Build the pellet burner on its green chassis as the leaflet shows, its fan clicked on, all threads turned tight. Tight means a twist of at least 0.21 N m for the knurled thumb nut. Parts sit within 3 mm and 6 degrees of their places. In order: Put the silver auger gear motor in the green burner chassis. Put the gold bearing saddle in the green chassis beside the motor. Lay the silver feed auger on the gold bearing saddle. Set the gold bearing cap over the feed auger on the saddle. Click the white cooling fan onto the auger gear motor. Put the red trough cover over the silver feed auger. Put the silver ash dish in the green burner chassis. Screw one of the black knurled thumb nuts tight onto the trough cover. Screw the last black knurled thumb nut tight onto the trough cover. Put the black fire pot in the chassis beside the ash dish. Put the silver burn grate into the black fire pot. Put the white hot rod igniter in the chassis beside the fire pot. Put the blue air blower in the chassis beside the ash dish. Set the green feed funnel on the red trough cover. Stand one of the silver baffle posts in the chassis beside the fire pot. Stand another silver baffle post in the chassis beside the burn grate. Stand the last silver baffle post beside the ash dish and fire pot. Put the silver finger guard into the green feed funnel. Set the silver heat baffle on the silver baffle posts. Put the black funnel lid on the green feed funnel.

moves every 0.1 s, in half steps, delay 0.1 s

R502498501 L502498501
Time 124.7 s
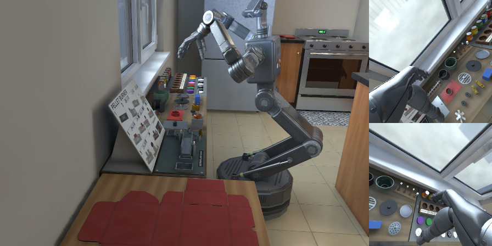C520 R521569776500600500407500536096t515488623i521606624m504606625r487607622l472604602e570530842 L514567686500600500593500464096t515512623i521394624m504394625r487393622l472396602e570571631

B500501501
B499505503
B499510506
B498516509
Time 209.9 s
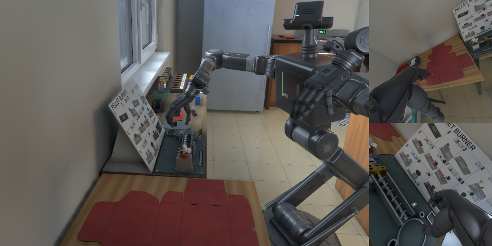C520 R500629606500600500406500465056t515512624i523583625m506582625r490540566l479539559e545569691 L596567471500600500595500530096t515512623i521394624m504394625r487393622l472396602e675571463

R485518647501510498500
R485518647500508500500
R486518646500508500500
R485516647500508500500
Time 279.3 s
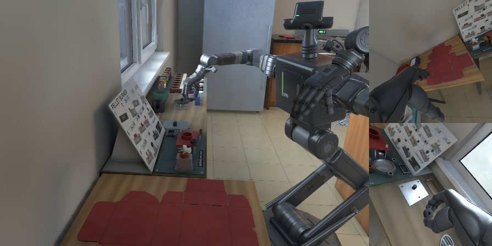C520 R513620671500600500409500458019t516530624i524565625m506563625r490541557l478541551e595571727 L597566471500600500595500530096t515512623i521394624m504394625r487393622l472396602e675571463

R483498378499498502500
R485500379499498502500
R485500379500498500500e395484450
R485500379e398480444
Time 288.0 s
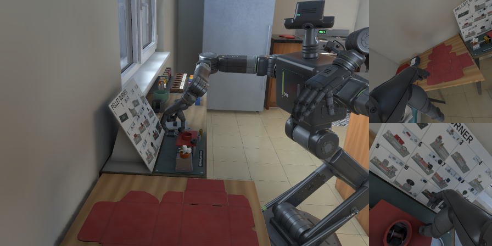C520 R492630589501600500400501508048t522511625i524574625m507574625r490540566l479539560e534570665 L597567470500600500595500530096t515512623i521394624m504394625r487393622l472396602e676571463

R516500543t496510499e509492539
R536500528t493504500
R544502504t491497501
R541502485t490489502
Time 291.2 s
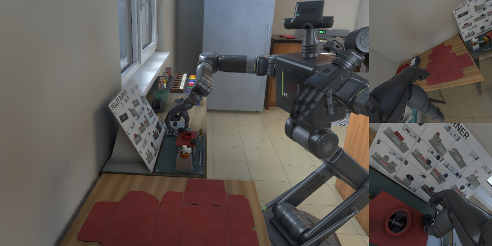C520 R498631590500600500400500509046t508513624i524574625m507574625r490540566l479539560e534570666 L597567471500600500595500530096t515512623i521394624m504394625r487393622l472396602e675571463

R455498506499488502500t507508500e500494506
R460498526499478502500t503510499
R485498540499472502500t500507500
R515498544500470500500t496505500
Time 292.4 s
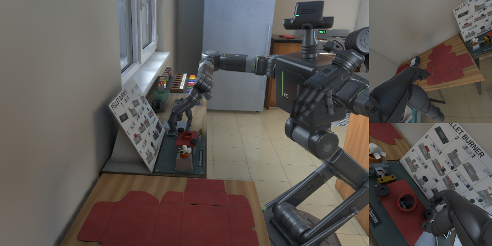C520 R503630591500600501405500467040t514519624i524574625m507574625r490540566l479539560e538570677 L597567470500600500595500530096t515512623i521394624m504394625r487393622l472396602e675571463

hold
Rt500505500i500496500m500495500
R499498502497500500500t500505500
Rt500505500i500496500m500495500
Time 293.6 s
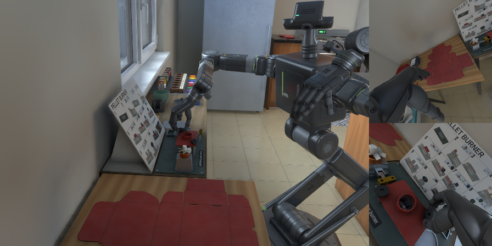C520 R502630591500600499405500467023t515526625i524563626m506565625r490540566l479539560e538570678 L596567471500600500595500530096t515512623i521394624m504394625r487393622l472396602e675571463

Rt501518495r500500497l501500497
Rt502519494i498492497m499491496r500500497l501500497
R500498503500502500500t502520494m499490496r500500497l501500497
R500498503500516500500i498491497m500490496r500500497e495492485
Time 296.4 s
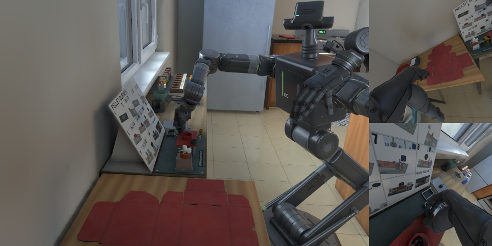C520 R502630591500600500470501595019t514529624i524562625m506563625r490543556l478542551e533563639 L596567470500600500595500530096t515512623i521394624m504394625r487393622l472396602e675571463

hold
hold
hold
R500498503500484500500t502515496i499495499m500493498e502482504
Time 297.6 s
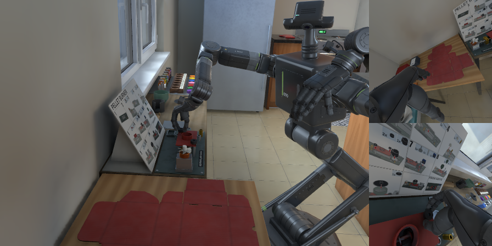C520 R502630591500600500417500556034t514521624i524570625m506570625r490542557l478541552e534554653 L596567471500600500595500530096t515512623i521394624m504394625r487393622l472396602e675571463

R501498498500412500500t500499500r500499504l500499503e512488573
R502496501500442500500t501501500m500501500r500500504l500500503
Rr500500502l500500502
Rr500500502
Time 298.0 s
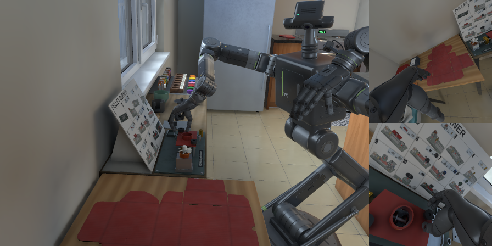C520 R502630591500600500401500511040t515518624i524574625m506574625r490541563l478540556e535553662 L596567471500600500595500530096t515512623i521394624m504394625r487393622l472396602e675571463

Rr500500502
Rl501500501
Rr500499501
Rr500499501
R497500500l500499501
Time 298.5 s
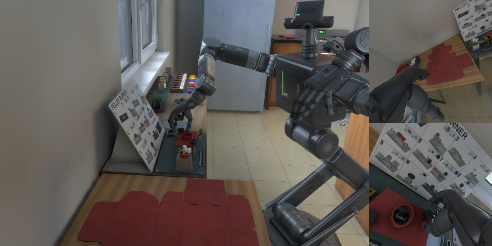C520 R502630591500600500400500509040t515519624i524574625m506574625r490540566l479540559e535553663 L596567471500600500595500530096t515512623i521394624m504394625r487393622l472396602e675571463

R493502496
R482502490499498502500
R466500481
R455500482
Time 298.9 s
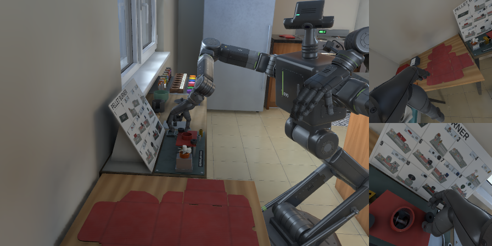C520 R500631589500600499400500508040t515518624i524574625m506574625r490540566l479539560e535554662 L596567471500600500595500530096t515512623i521394624m504394625r487393622l472396602e675571463

R450498494t500503500
R457498516t499505500
R469498537e505496525
R492498546t497503500
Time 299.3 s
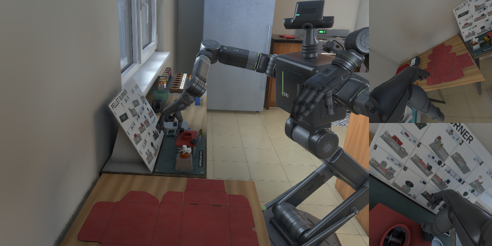C520 R491631589500600499400500508039t517519625i524574625m506574625r490540566l479539560e534555660 L596567470500600500595500530096t515512623i521394624m504394625r487393622l472396602e675571463

R518498544500500500500
R536498528
R543498508t499497500
R540498487t500495500
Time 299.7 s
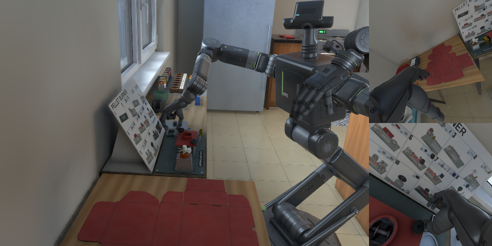C520 R495631596500600499400500509034t513525624i524574625m506574625r490540566l479539560e536554667 L596567471500600500595500530096t515512623i521394624m504394625r487393622l472396602e675571463

R532498472
R517500462t504491501
R504500456t507488502e491500458
R488498458t513485503e492498457
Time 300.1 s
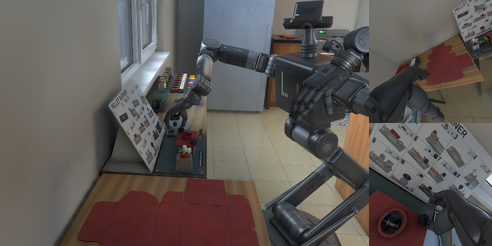C520 R497631593500600500400500509031t502528622i524574625m506574625r490540566l479539560e535555665 L596567471500600500595500530096t515512623i521394624m504394625r487393622l472396602e675571463

R473496464t519485503
R467496477497494500500t524489503
R465498494497484500500t530496503
R479496509499476502500t535504503
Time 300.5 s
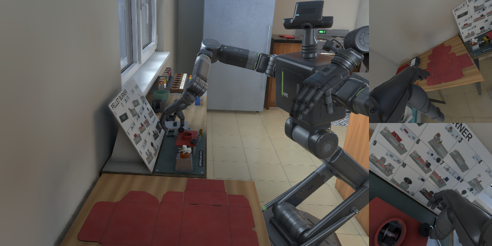C520 R492631591501600500400501502053t496506621i524574625m506574625r490540566l479539560e535555663 L597566471500600500595500530096t515512623i521394624m504394625r487393622l472396602e675571463

R500496518497474503500t538511502
R527500518499472502500t530512500
R548502509497472500500t523508499e513494540
R559502492498470499500t516502499
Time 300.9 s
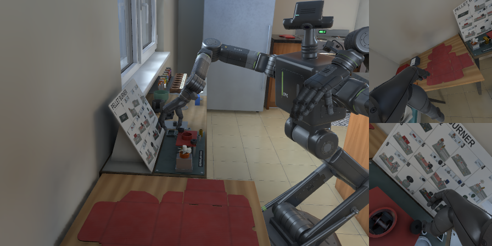C520 R492630595500600500401500485035t521524623i524574625m506574625r490540566l479539560e537555670 L596567471500600500595500530096t515512623i521394624m504394625r487393622l472396602e675571463

R563500472498470499500t512494501
R551498465500476500500t512491501
R530496468t512492501
Rt493497501
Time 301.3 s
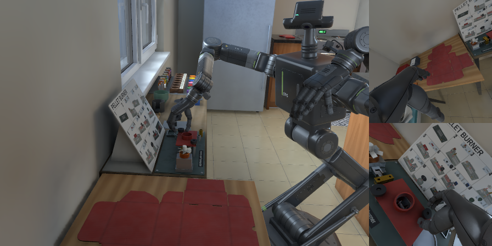C520 R502630591500600500405500467038t532520624i524574625m506574625r490540566l479539560e538554674 L597567471500600500595500530096t515512623i521394624m504394625r487393622l472396602e676571463

Rt488499501
Rt486501500
hold
hold
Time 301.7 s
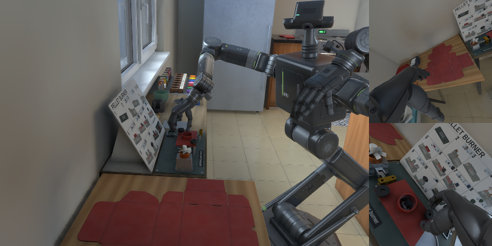C520 R502630591500600500405500468040t518519625i524574625m506574625r490540566l479539560e538554673 L596567471500600500595500530096t515512623i521394624m504394625r487393622l472396602e676571463

R500496503t498500500
R500496506498498499500
R500496506
hold
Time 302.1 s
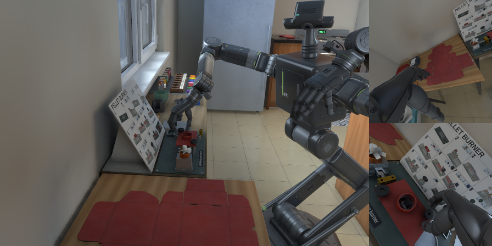C520 R502630591500600500406500467040t515519625i524574625m506574625r490540566l479539560e538554674 L596567470500600500595500530096t515512623i521394624m504394625r487393622l472396602e675571463

hold
hold
Rt500503500i500498500m500497500
Rt500506500i500496500m500495500
Rm500495500
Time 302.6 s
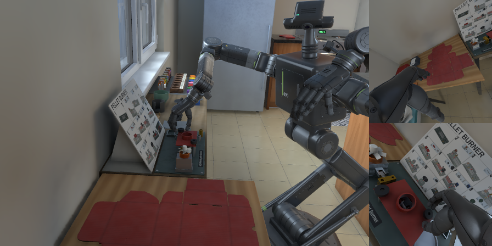C520 R502630591501600499406500467035t515522625i524572625m506572625r490540566l479539560e538554674 L596567471500600500595500530096t515512623i521394624m504394625r487393622l472396602e675571463

Rt500505500i500496501m500495500
Rt500505500i500496500m500495500
Rt500505500i500495500m500495500
Rt500505500i500494500m500495500
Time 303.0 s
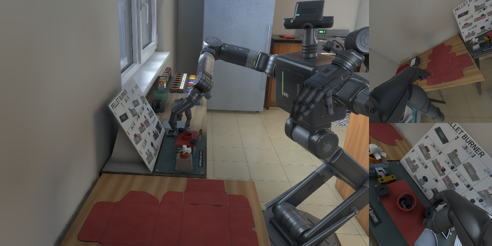C520 R502630591501600500406500467025t515527625i524567625m506566625r490540566l479539560e538554674 L596567471500600500595500530096t515512623i521394624m504394625r487393622l472396602e675571463

Rt500500499m500495500
Rt500502499i500499500m500499500
Rt501513496i499496498m500495497r500500499l500500499
Rt502524493i498491497m499491496r500500497l501500497
Rt503530489i498487495m499487494
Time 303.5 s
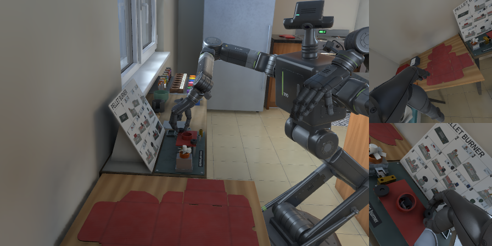C520 R502630591501600500406500467020t515528624i524564625m506563625r490540565l478539559e538554674 L596567471500600500595500530096t515512623i521394624m504394625r487393622l472396602e675571463

Rr500500497l501501497
Rr500500497
Ri498487496r500500497l500500498
Rr500500497l500500498
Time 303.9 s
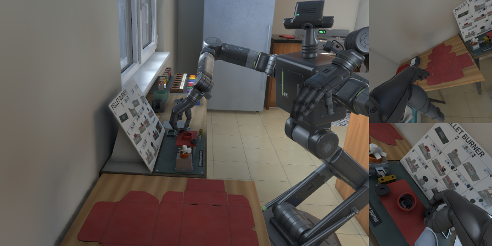C520 R503630591501600500406500467018t515530624i524564625m506563625r490540561l479540555e538554674 L597567471500600500595500530096t515512623i521394624m504394625r487393622l472396602e675571463

hold
Rr500501497l500501498
hold
hold
R499498502499516502500r499501499l500501499
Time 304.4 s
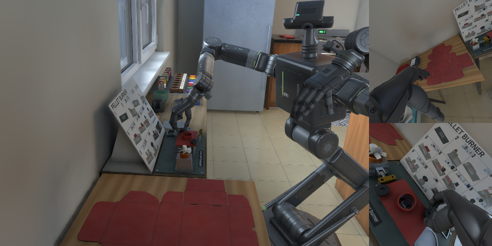C520 R503630591501600500406500467018t515530624i524564625m506563625r491541558l479540552e538554674 L597567471500600500595500530096t515512623i521394624m504394625r487393622l472396602e675571463

R499498502499532502500
R499498502500540500500e490496465
R499498502500542500500t506528489r500501499l500501499
R497498503500542500500
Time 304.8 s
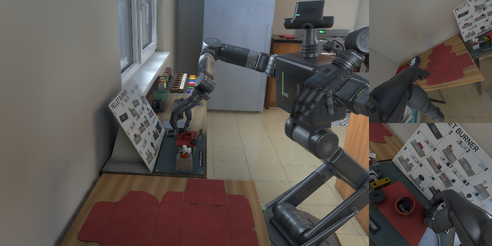C520 R503630591500600499402500482018t512530624i524563625m506563625r490541557l478541552e537554670 L597567471500600500595500530096t515512623i521394624m504394625r487393622l472396602e675571463

R499498504500544500500t510528490m499486494r500502499
R498498506501544498500
R499498504503542500500
R499498504502542501500e492500459
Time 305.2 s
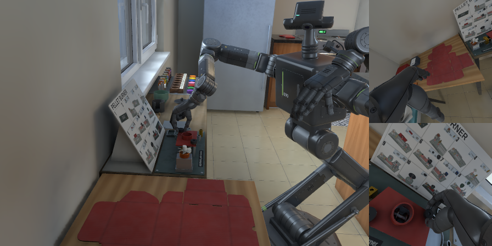C520 R503630591500600499401501514018t510530624i524562625m506564625r490543556l478542551e535555662 L597567471500600500595500530096t515512623i521394624m504394625r487393622l472396602e675571463

R499498504500542500500t512528489
R498498506500534500500
R498498506500524500500
R499498507500518500500t514529489i497489496
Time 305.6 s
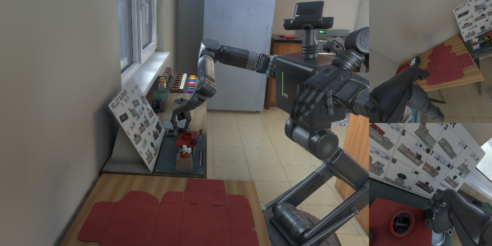C520 R502630591500600499406500535018t510530624i524561625m506564625r490543556l478542551e534555657 L596567470500600500595500530096t515512623i521394624m504394625r487393622l472396602e675571463

R499498507500516500500
R501498508501516498500
R501498508501516498500
R501498508502516501500
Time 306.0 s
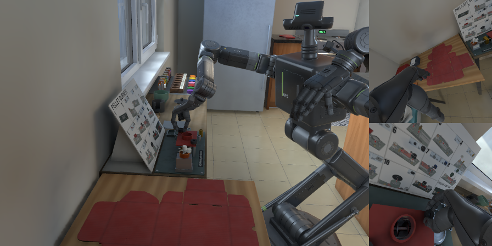C520 R502630591500600499410501544017t515530624i524560624m506564625r490543556l478542551e534555655 L596567470500600500595500530096t515512623i521394624m504394625r487393622l472396602e675571463

R501498508502516501500e500496484
R501498508500516500500
R501498508501516498500
R502498510501516498500
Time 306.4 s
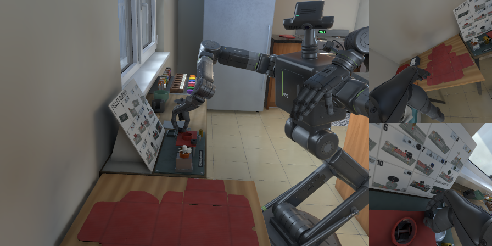C520 R502630591500600499415500552017t515530624i524560624m506564625r490543556l478542551e533555652 L596567470500600500595500530096t515512623i521394624m504394625r487393622l472396602e675571463

R502498510500516500500
R502498510500516500500t508529489i498491497m500484493
R502498504500500500500
hold
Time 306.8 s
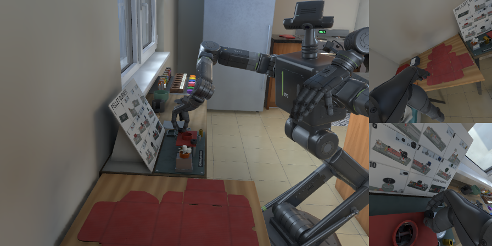C520 R502630591500600499420501560017t515530624i524560624m507564625r490543556l478542551e533556651 L596567470500600500595500530096t515512623i521394624m504394625r487393622l472396602e675571463

hold
R502498504
hold
hold
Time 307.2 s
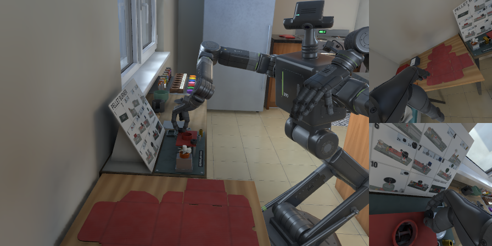C520 R502630591500600499418501557017t515530624i524560625m507564625r490543556l478542551e533556651 L596567471500600500595500530096t515512623i521394624m504394625r487393622l472396602e675571463

R502498504500510500500
R502498504500520500500
R502498504500528500500
R502498504500532500500
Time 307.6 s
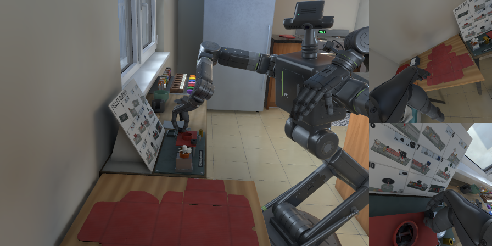C520 R502630591500600499422501563017t514530624i524560625m508565625r490543556l478542551e533557649 L596567471500600500595500530096t515512623i521394624m504394625r487393622l472396602e675571463

R503498505500534500500
R503498505500532497500t512529489i498493497m497482492
R502498507500524497500
R503498503500496500500
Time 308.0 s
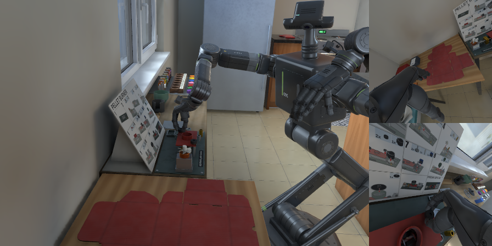C520 R502630590499600499435501576017t512530624i524559624m507566626r490543556l478542551e533558646 L596567470500600500595500530096t515512623i521394624m504394625r487393622l472396602e675571463

Rt514529488
hold
Rt513527489i498491497
hold
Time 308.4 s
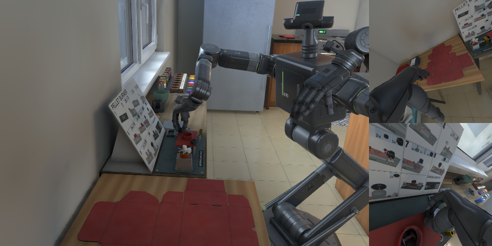C520 R502630590499600499433501574017t513531624i524560624m504565626r490543556l478542551e533558646 L596567471500600500595500530096t515512623i521394624m504394625r487393622l472396602e675571463

Rt510522492i498493497m501485493
Rt504509498i499497499m501494498
R500498503t499500500i500501500m499500500
R500498503t500499500i500502500m499501500
R500496503t501499500i500502500m499502500
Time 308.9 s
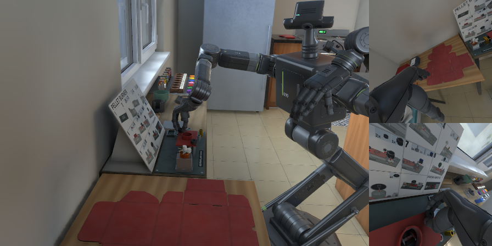C520 R502630590499600499433501575020t512529624i524561625m504567626r490543556l478542551e533558646 L596567471500600500595500530096t515512623i521394624m504394625r487393622l472396602e675571463

R502480504t501499500i500503500m500502500
R499460507t502495500i500505501m500505500r500499501l500500501
R491450535t502489500i499512501m501509500r500498504l501498503
R480456570t502486500i499516501m502514500r500499503l501497504e508470565
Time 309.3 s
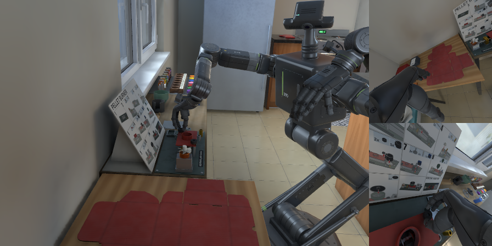C520 R502625591499600499434501575029t514525624i524566625m504571626r490542557l478542551e533556649 L596567471500600500595500530096t515512623i521394624m504394625r487393622l472396602e675571463

R472472604500498500500t501484500i500518500m502516500r500499506l500499503e513478595
R465486625500496500500t500484500i500517500m501517500l500500502e520488612
R461496635500496500500t500486500i500514500m501513500l500500502e528494616
R461500638500494500500r500500502
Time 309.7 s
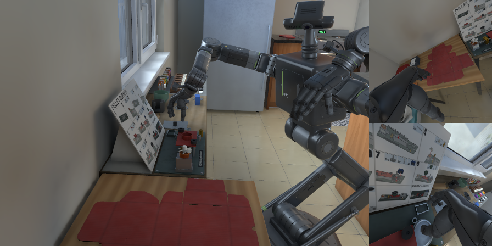C520 R497621608499600499433501574065t515507625i524586626m506589626r490541562l478540555e536553664 L596567471500600500595500530096t515512623i521394624m504394625r487393622l472396602e675571463

R461498635m500502499r500500502l500500502
R461498635502494501500r500500502
R460498637502494501500l500500502e550508592
R460498637502494501500r500499501e552508584
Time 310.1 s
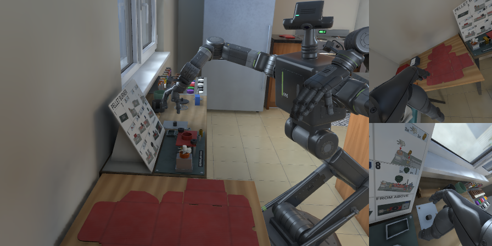C520 R489621635500600499430501572081t515499625i524594626m506595625r490541565l478540558e543554685 L596567471500600500595500530096t515512623i521394624m504394625r487393622l472396602e675571463

R461498635500496500500l501500501e551510572
R463500634501496498500l501499501
R461498635500494500500
R461500635502494501500
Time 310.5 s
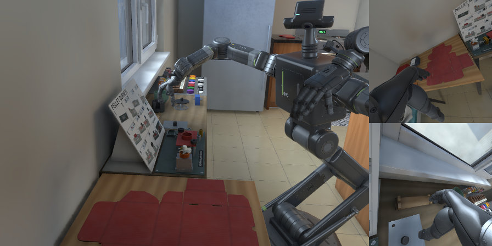C520 R480621665500600499427501569081t515499625i524594626m506595625r490540566l479539559e556557704 L596567471500600500595500530096t515512623i521394624m504394625r487393622l472396602e676570463

R461498635502496501500
R461500632502496501500e526510528
R463506626e519508518
R468514612502496501500e514510512
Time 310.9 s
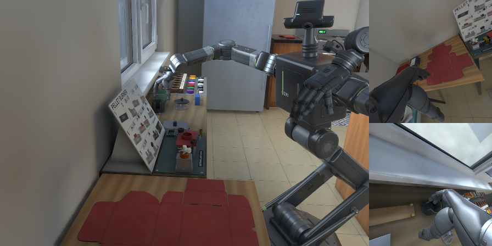C520 R473621688500600499425501566081t515499625i524594626m506595625r490540566l479539560e561560709 L597567471500600500595500530096t515512623i521394624m504394625r487393622l472396602e676571463

R477530580
R485540548
R494532519
R498512506
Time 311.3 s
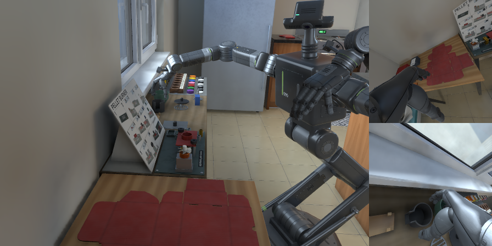C520 R468628706500600500424500565081t515499625i524594626m506595625r490540566l479539560e562563710 L596567471500600500595500530096t515512623i521394624m504394625r487393622l472396602e675571463

hold
hold
R501498498
hold
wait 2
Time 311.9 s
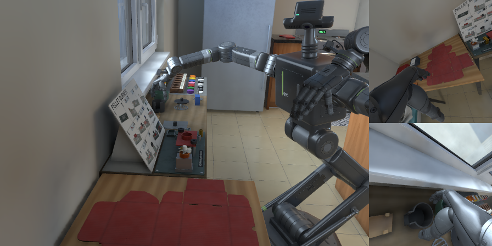C520 R468628707500600500424500565081t515499625i524594626m506595625r490540566l479539560e562563710 L596567471500600500595500530096t515512623i521394624m504394625r487393622l472396602e675571463

hold
R500498497
R501498496
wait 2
R500498500
hold
R498506499
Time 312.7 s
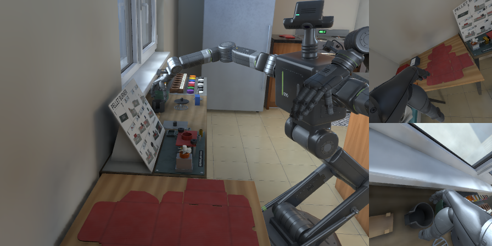C520 R468628706500600500424500565081t515499625i524594626m506595625r490540566l479539560e562563710 L596567471500600500595500530096t515512623i521394624m504394625r487393622l472396602e675571463

R494520498500498500500
R493532499
R494538500
R499532502
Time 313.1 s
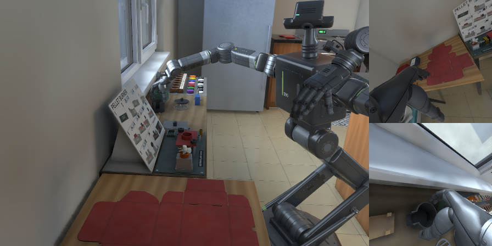C520 R467633706500600500424500564081t515499625i524594626m506595625r490540566l479539560e561564709 L596567471500600500595500530096t515512623i521394624m504394625r487393622l472396602e675571463

R500518500
hold
R501498498
hold
Rt500501500m500497500
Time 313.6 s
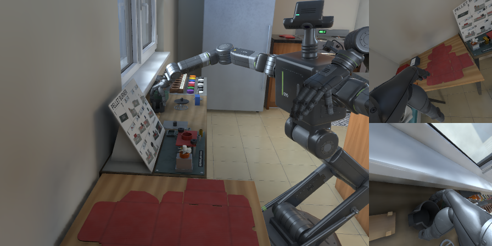C520 R467636706500600500424500565081t515499625i524594626m506595625r490540566l479539560e560565708 L596567471500600500595500530096t515512623i521394624m504394625r487393622l472396602e675571463

R502500501t500504500i500497500m500495500
Rm500495500
Rt500504500i500497500m500495500
R501500498t500504500i500497500m500495500
Rt500504500i500497500m500495500
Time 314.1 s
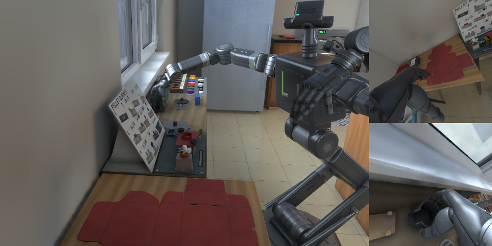C520 R467637706500600500424500565071t515503625i524591626m506589625r490540566l479539560e560565708 L596567471500600500595500530096t515512623i521394624m504394625r487393622l472396602e675571463

Rt500504500i500497500m501500500
Rt500499500i500497500
Ri500497500
Rt500510500m500494500r500500499l500500499
R500498500t501523499i499491500m499489499r500500497l500500498
Rt502534495i499485499m499484497l501500497
